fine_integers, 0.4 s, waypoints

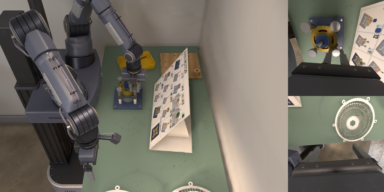R 231 -542 256, 0 0 -100, 0 -100 0, 110. L 352 -59 114, 0 0 -100, 99 -11 0, 24. Base. Camera 402 -1026 1086, 0 69 -73, 100 0 0
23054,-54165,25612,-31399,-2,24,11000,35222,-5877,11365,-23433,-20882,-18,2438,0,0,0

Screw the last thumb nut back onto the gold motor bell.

23060,-54163,25610,-31416,-2,38,11000,35328,-5842,11306,-30471,-7496,-36,0,6,13,1
